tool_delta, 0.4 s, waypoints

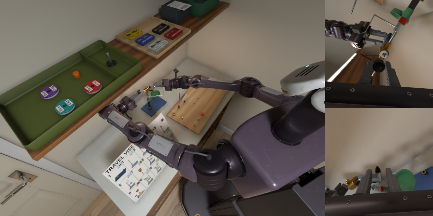R -77 774 750, -90 34 27, 43 76 48, 29. L -180 736 638, 65 0 76, -69 42 59, 25. Base. Camera 988, -4 81 58, 100 5 0

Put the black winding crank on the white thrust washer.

R500500511499500499500 L500500501501501501475 B500500499
